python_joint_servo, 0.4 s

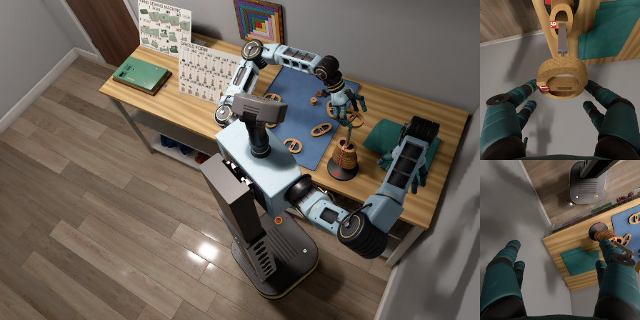R joints 15 134 11 108 -40 99 111, 333 -343 491, 0 0 -100, 0 100 0, 112, tips 19 -66 131, 19 66 131, -19 66 131, -19 -66 131. L joints 110 31 -87 104 -68 62 86, 433 -59 408, 11 -58 -81, 98 19 0, 63, tips 18 42 131, 19 -37 131, -19 -46 131, -19 46 131. Torso joints 758. Base. Camera -243 -554 1504, 19 49 -85, 79 -59 -16
right.servo_j([0.263, 2.339, 0.194, 1.883, -0.693, 1.736, 1.931])
right.gripper.move(0.112)
right.move_thumb(0.019, -0.066, 0.131)
right.move_index(0.019, 0.066, 0.131)
right.move_middle(-0.019, 0.066, 0.131)
right.move_ring(-0.019, -0.066, 0.131)
left.servo_j([1.917, 0.539, -1.514, 1.820, -1.183, 1.087, 1.503])
left.gripper.move(0.063)
left.move_thumb(0.018, 0.042, 0.131)
left.move_index(0.019, -0.037, 0.131)
left.move_middle(-0.019, -0.046, 0.131)
left.move_ring(-0.019, 0.046, 0.131)
torso.move(0.758)
base.move(0.000, 0.000, 0.000)

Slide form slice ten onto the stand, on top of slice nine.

left.servo_j([1.879, 0.550, -1.547, 1.863, -1.230, 1.042, 1.495])
left.gripper.move(0.048)
left.move_thumb(0.018, 0.030, 0.130)
left.move_index(0.019, -0.018, 0.128)
left.move_middle(-0.019, -0.045, 0.131)
left.move_ring(-0.019, 0.045, 0.131)
